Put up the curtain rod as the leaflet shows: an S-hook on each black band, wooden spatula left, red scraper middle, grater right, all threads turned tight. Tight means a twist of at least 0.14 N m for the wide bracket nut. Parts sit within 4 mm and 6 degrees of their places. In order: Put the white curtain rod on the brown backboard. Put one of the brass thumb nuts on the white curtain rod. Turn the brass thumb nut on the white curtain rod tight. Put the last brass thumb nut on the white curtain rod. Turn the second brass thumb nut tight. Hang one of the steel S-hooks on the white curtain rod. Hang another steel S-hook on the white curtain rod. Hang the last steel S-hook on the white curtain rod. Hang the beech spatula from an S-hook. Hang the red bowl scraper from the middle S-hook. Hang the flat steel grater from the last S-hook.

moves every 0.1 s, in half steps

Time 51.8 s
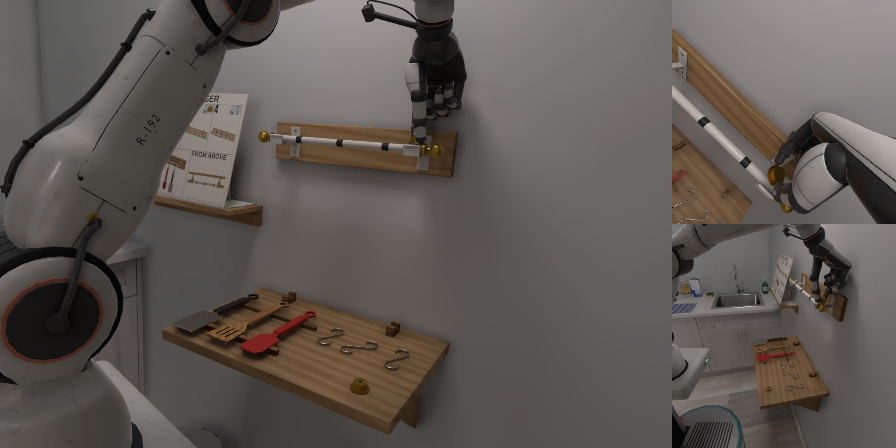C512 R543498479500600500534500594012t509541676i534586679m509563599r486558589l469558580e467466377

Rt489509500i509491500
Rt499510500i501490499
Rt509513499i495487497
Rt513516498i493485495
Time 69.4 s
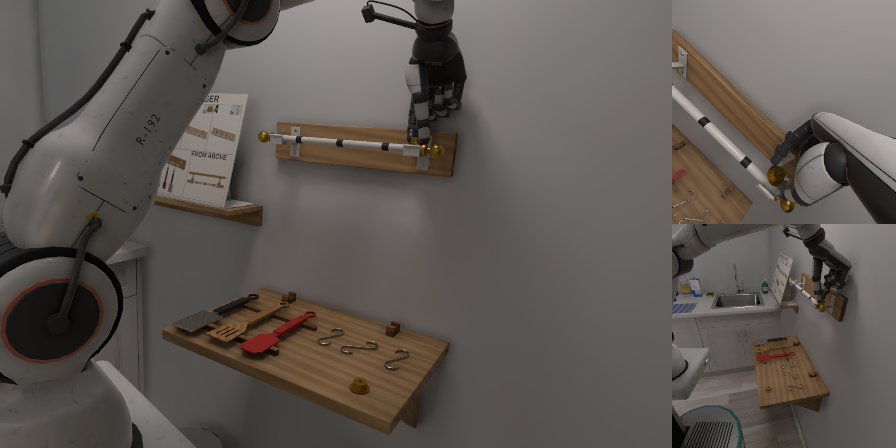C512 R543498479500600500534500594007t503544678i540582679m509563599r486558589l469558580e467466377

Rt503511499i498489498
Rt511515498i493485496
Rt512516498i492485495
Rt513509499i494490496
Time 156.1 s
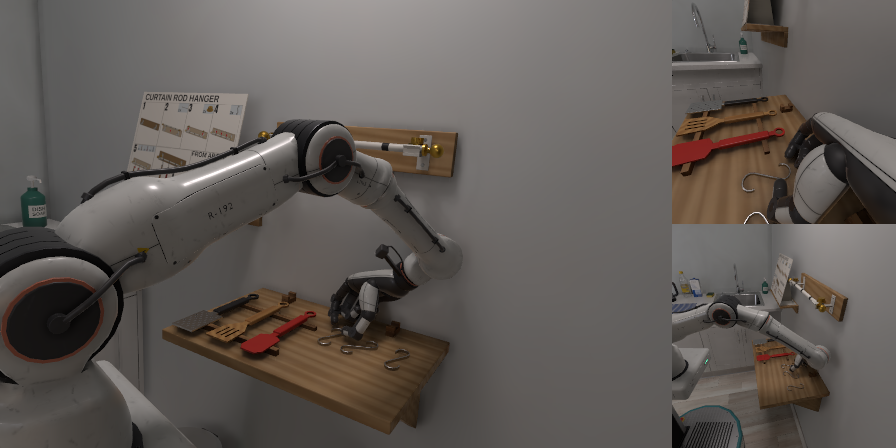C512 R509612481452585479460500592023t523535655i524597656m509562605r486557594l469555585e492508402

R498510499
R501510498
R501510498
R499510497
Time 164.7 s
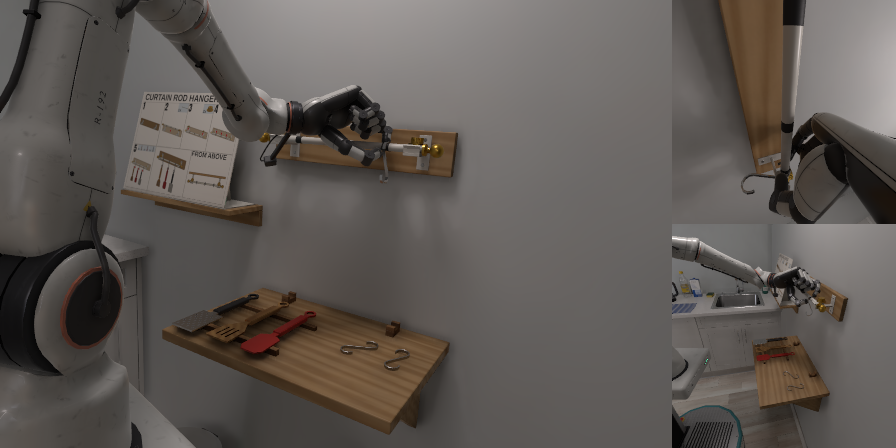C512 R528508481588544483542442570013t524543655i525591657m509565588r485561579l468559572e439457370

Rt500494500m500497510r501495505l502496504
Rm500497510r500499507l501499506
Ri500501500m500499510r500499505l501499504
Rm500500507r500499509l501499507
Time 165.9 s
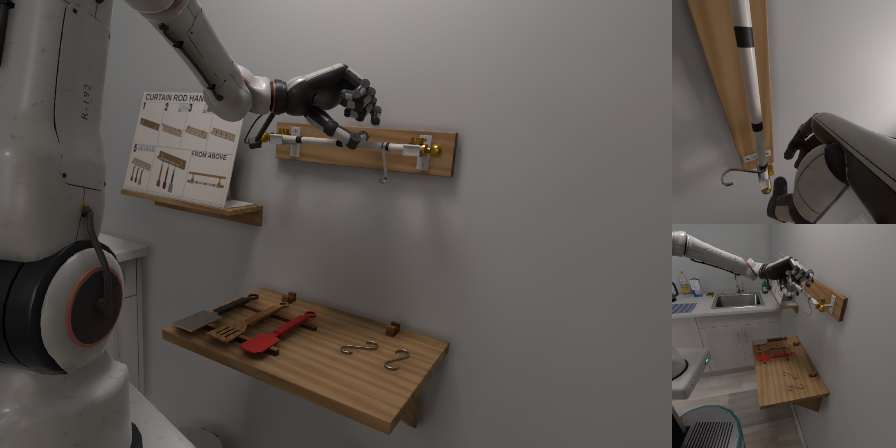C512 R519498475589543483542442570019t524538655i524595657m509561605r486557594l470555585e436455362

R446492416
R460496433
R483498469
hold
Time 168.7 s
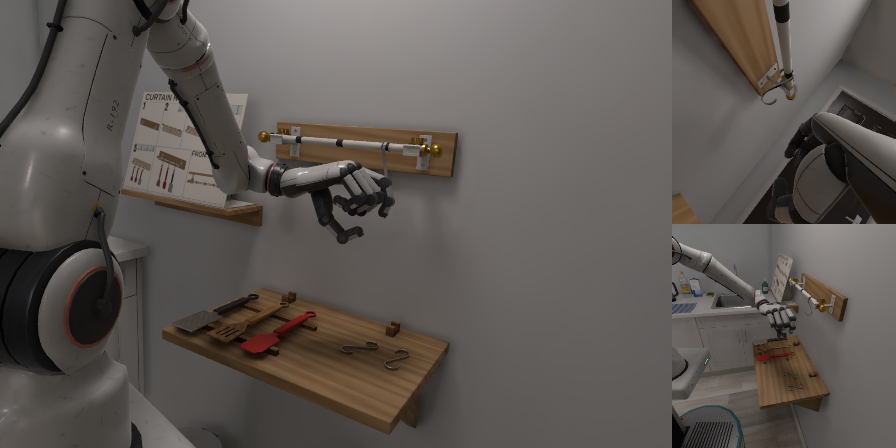C512 R523546454568572483571430490022t524536655i524598657m509561606r486557594l470555585e440461379

R519564488529522508500
R519564488531522509500
R519562488529522508500
R517564487528522510500
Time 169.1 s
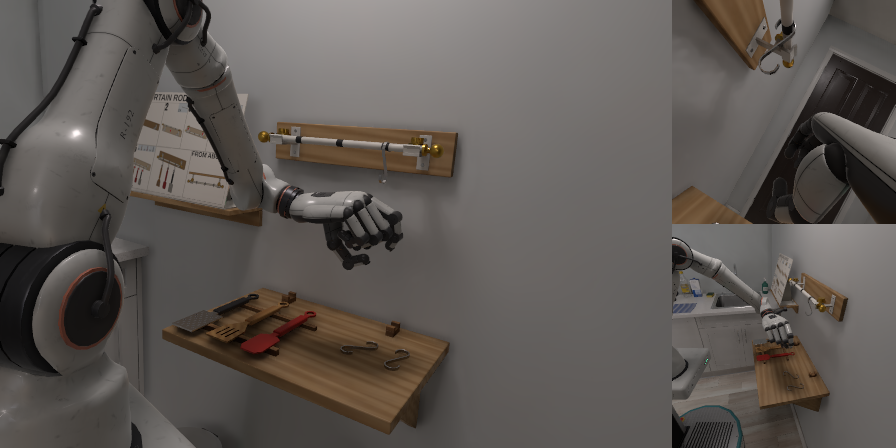C512 R526559452562578488571439466022t524536655i524598657m509561606r486557594l470555585e443465387

R517564489528522510500
R519564488529522508500
R518562489529522508500
R517564489529522508500
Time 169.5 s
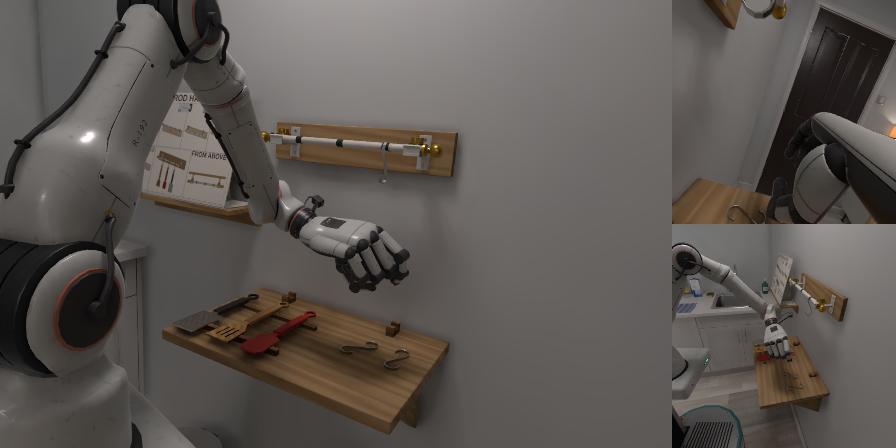C512 R529574451555583496566453442022t524536655i524598657m509561606r486557594l470555585e448469393

R517564489529522508500
R517562489529522508500
R517564489531520509500
R515566488531520509500
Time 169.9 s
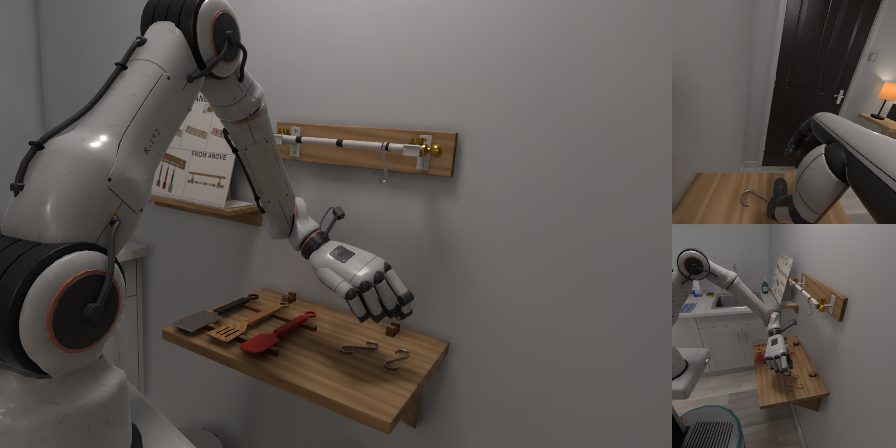C512 R533591449550586508556475421022t524536655i524598657m509561606r486557594l470555585e453473397

R514564490529522508500
R513564492529522508500
R513564494529520508500
R511556493523514508500
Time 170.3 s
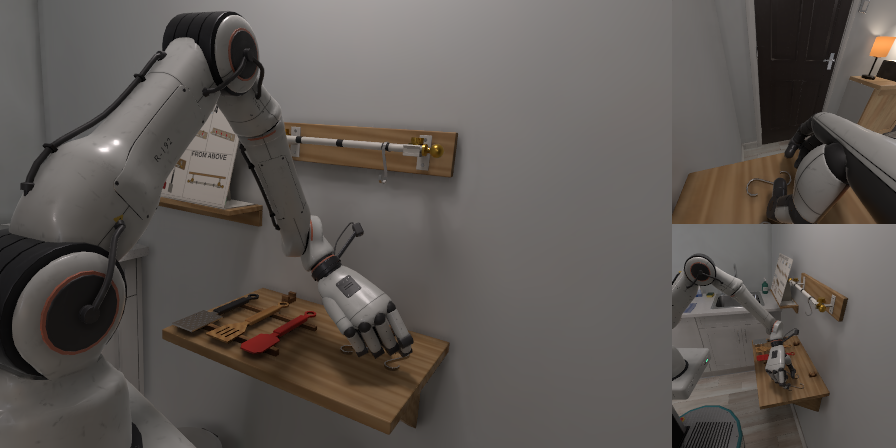C512 R536605449548586518542495410022t524536655i524598657m509561606r486557594l470555585e458477400

R506542496513508505500
R501522496506504502500
hold
hold
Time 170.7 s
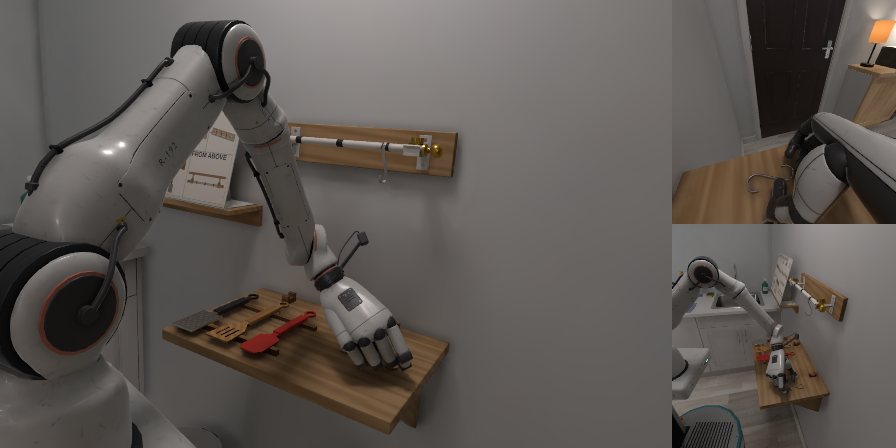C512 R537610449547586520540500408022t524536655i524598657m509561606r486557594l470555585e460480402

hold
R501498498
hold
R500498500
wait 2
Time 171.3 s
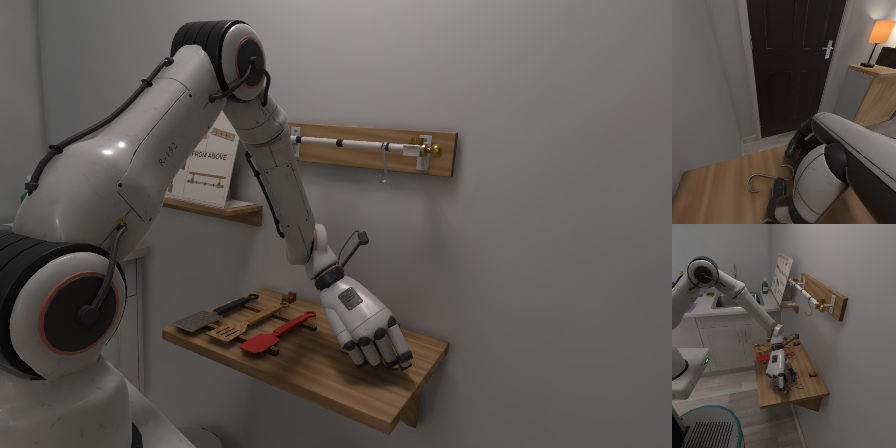C512 R537610449547586520540499408022t524536655i524598657m509561606r486557594l470555585e460480402

hold
R499500496
R499502491
R498504489
R497504490
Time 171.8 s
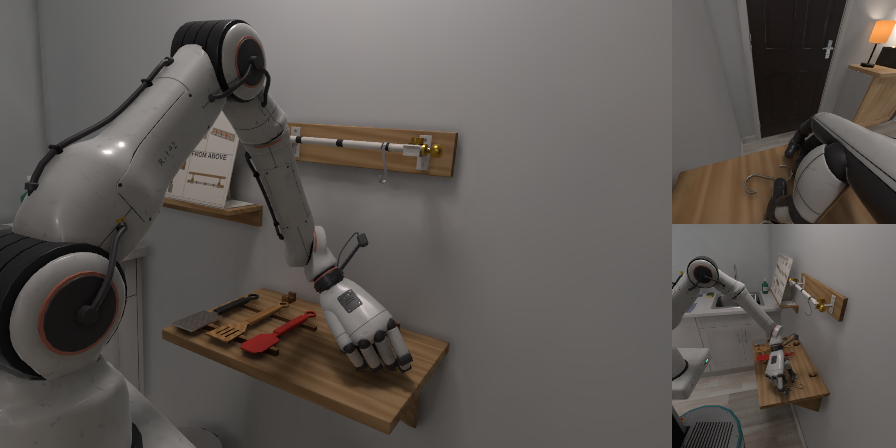C512 R536611448547586520540499408022t524536655i524598657m509561606r486557594l470555585e460479402

R498504493
R498506495
R499508496
R499510496
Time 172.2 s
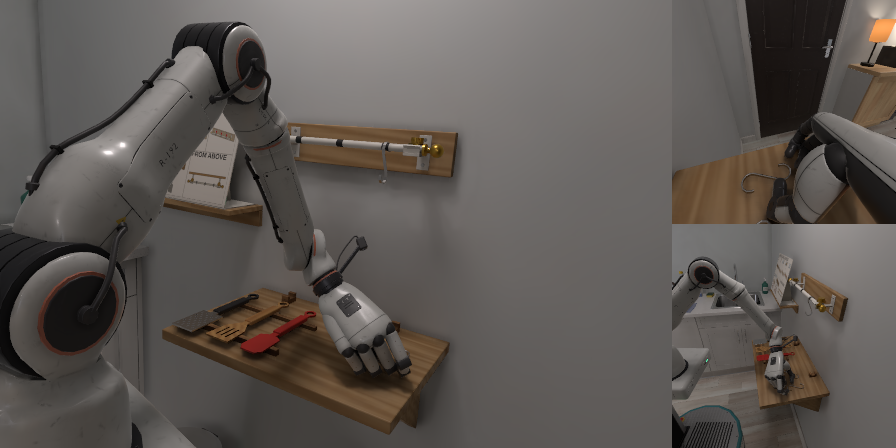C512 R536612447547586520540499408022t524536655i524598657m509561606r486557594l470555585e460480402

R501510498
R501508498
R501508498
R499498497
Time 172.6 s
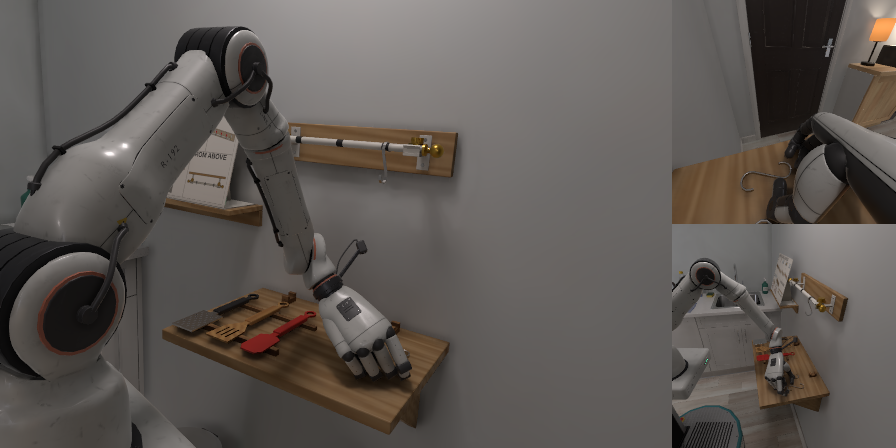C512 R536614447547586520540499408022t524536655i524598656m509561606r486557594l470555585e461481403

Rt499499500i499500500
Ri499500500
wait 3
R499498497t500503500i500499500
R496498499t501508500i501493500
Rt501512500i501488500
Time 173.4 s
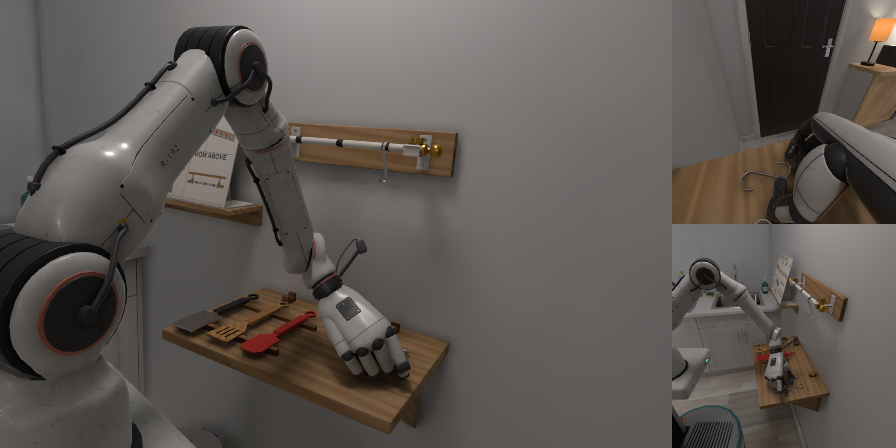C512 R536614447547586520540499408019t524538655i524596656m509561606r486557594l470555585e461481403

Rt501504499i501496499m500500498r500500499l500501499
Rt500496500i500499500m500501500r500501500l500501500
Rt500499498i501495498m500501499r500500499l500500499
Rt500508496i502487495m500500496r500501496l501500497
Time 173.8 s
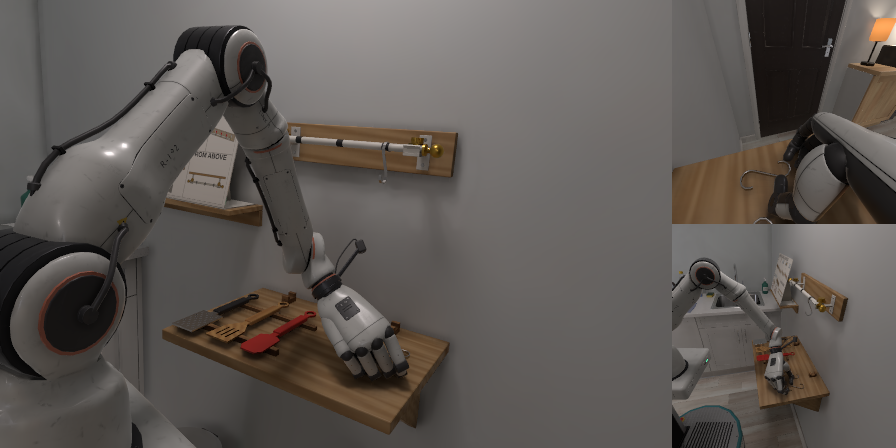C512 R536614447547586520540499408013t524541654i525589656m509562605r486557593l470556584e460481403

Rt502518493i504480491r500500496l501501496
Rt500504500i500499500m500500502r500500501l500500501
Rt501512497i501492497m499500500r499500500l501500500
Rt502519493i502485492m500500496r500501496l500501497
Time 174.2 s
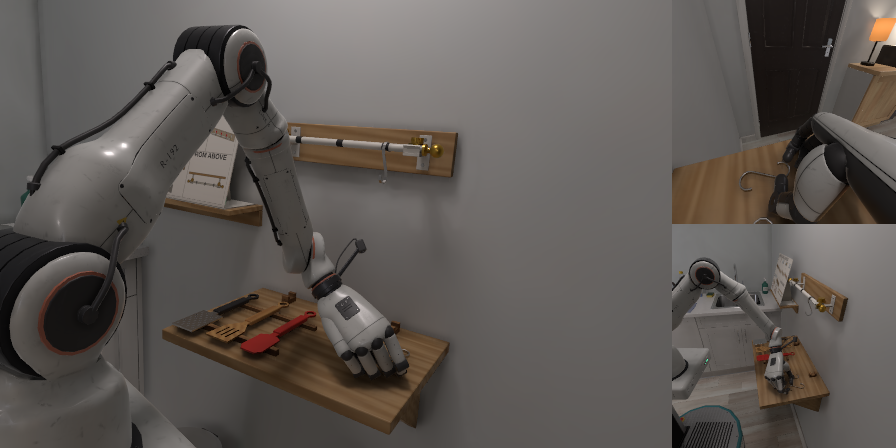C512 R536614447547586520540500408011t524542654i525587656m509562603r486557591l470556583e460481403

Rt502520492i503482491r500500496l501501496
Rt503521492m500500496r500501496l501501497
Rt503520492m500500496r500501496l501501497
Ri503483491m500500496r500501496l500501497
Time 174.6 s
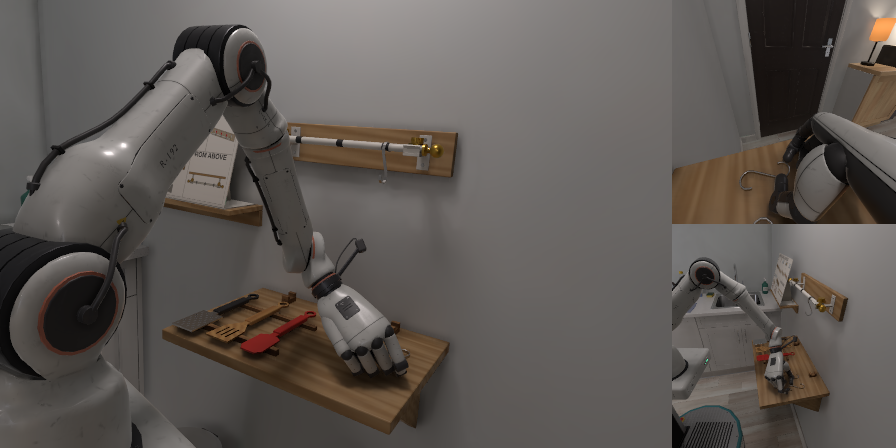C512 R536613447547586520540500408010t524543655i525588656m509562596r486558586l470558577e460481403

Rt502518492i503483492m500500496r500501496l500501497
R501498498t502517493i503484493m500500496r500501496l500501497
R498480499498498499500t502516493i503485493m500501496l500501497
R496458501492494497500r499502498
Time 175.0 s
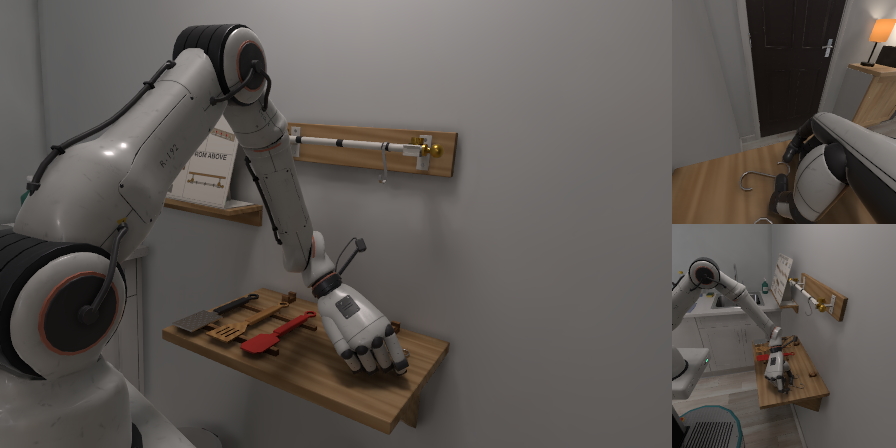C512 R535612447547586520541499409010t524543655i525587657m509562591r486559581l469559573e460480402

R487436506482488496500t502515494i502486493m500502498
R482428511474482495500t502514494i502487493r499502499
R478424516471478492500i502488494
R477426517469478491500t502513495
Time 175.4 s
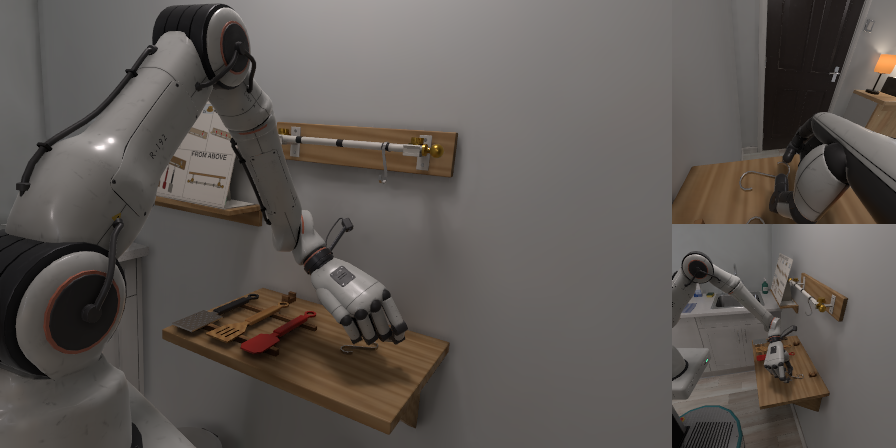C512 R532597449548587512552483416011t524543655i525587657m509564589r485561580l469559572e454475399

R475428517469478491500
R475428517471478492500
R473428518471478492500
R472430520469478491500
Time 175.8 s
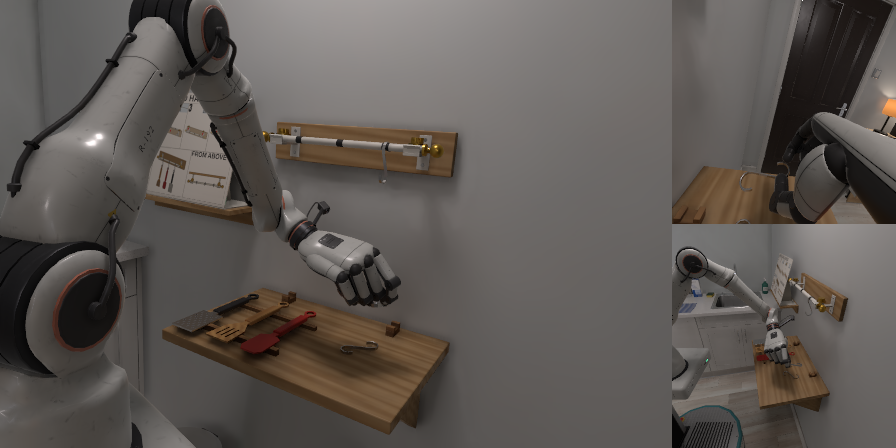C512 R527582453552586501563463432011t524543655i525587657m509564589r485561580l469559572e448472396

R472430520469476491500
R472428520469476491500
R473430518471478492500t502512495i502489495
R472432520472478490500
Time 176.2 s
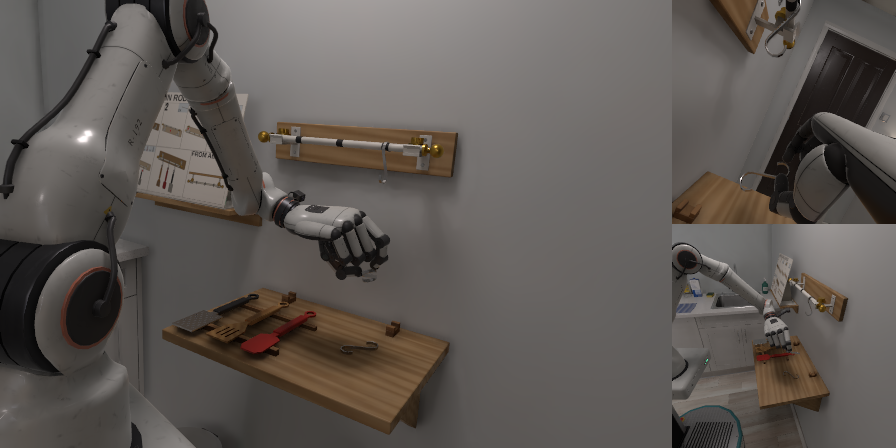C512 R521567457557582491571446455011t524543655i525587657m509564589r485561580l469559572e443469393

R472430520469478491500
R472430520469478491500
R472434520471478492500
R472434520471476492500
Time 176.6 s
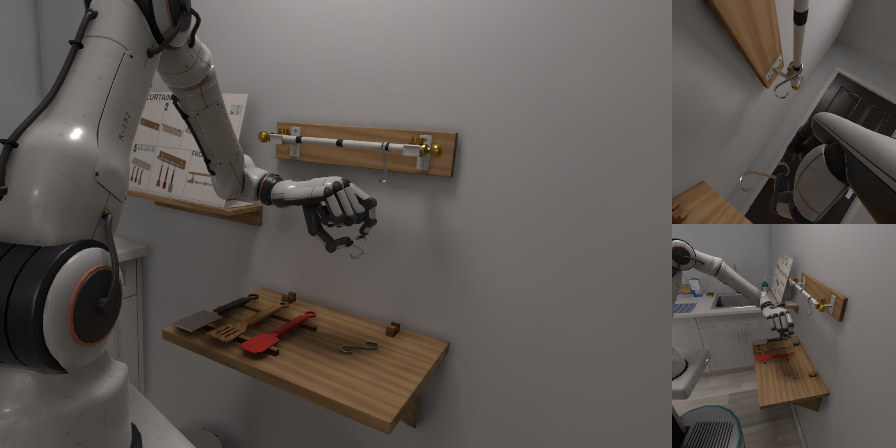C512 R515552462564575483573434481011t524543655i525587657m509564589r485561580l469559572e439466389

R472432520473476493500
R474432521473478493500
R473432523471478492500
R473434523471476492500
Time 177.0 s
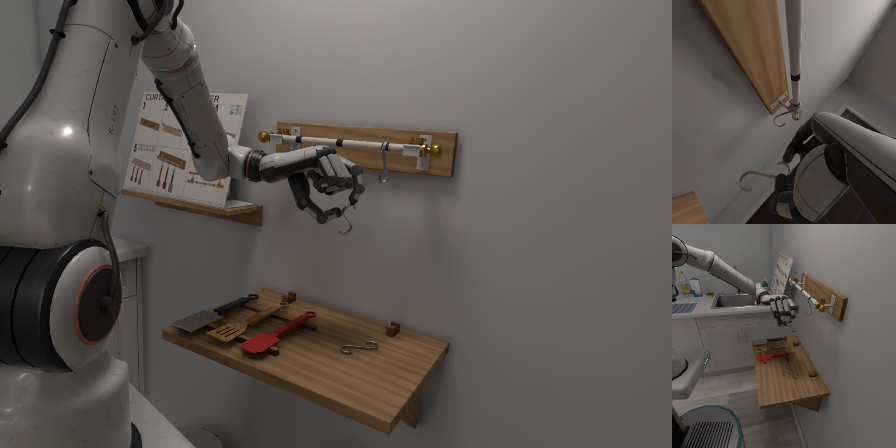C512 R509537467571567479570429509011t524543655i525587657m509564589r485561580l469559572e436462383

R473434523471476492500
R475432523471476492500
R474434525473476493500
R476434526473476493500
